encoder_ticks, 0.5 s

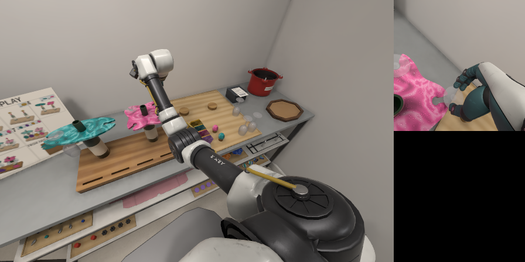R joints 60 0 72 0 -92 -1, 679 -227 231, 0 0 -100, 100 1 0, 32, tips 14 23 125, 24 68 125, 7 71 125, -10 43 56, -22 41 51. Torso joints 323. Base. Head -35 45. Camera 85 -49 622, 54 -40 -74, -57 -82 3
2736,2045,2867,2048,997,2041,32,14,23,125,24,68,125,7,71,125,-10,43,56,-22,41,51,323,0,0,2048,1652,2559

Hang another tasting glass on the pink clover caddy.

2705,2017,2919,2022,977,2047,17,16,33,123,23,64,124,7,66,124,-10,43,56,-21,41,51,323,0,0,2048,1652,2559
